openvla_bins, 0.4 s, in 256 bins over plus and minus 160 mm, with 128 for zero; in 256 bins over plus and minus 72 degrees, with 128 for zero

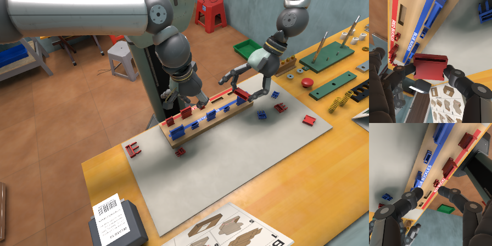R 28 -68 652, 23 40 89, -85 -37 38, 23, tips 0 -21 145, 23 102 130, 0 20 147, -23 98 133. L 196 -101 670, -38 72 58, 79 58 -20, 42, tips 0 30 145, 23 -77 145, 0 -30 146, -23 -78 144. Base. Camera 646, -12 -58 -80

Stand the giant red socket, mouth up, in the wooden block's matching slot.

168 143 88 106 129 52 48 128 128 128 128 128 128 128 128 128 128 130 125 99 164 107 100 138 158 55 128 128 128 128 128 128 128 128 128 128 128 128 128 128 128
